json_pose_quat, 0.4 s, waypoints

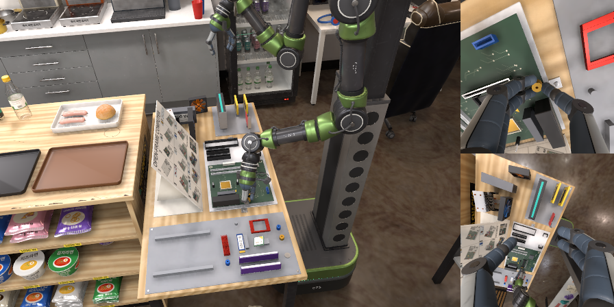R 392 -316 405, 0 0 -100, -91 -41 0, 65, tips 0 -42 145, 12 40 146, -12 40 146. L 359 224 32, 0 0 -100, 43 90 0, 6, tips 0 15 145, 12 -9 147, -12 -8 147. Base. Camera 487 1142 1068, -6 -75 -65, -99 11 -4
{"right": {"position": [0.392, -0.316, 0.405], "rotation": [0.000, 0.839, -0.544, 0.000], "gripper": 0.065, "thumb": [0.000, -0.042, 0.145], "index": [0.012, 0.040, 0.146], "middle": [-0.012, 0.040, 0.146]}, "left": {"position": [0.359, 0.224, 0.032], "rotation": [0.000, -0.222, -0.975, 0.002], "gripper": 0.006, "thumb": [0.000, 0.015, 0.145], "index": [0.012, -0.009, 0.147], "middle": [-0.012, -0.008, 0.147]}, "base": [0.000, 0.000, 0.000]}

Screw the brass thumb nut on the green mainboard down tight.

{"right": {"index": [0.012, 0.041, 0.147], "middle": [-0.012, 0.041, 0.147]}, "left": {"position": [0.358, 0.225, 0.033], "rotation": [0.000, -0.222, -0.975, 0.001], "gripper": 0.024, "thumb": [0.000, 0.025, 0.145], "index": [0.012, -0.021, 0.146], "middle": [-0.012, -0.022, 0.146]}}
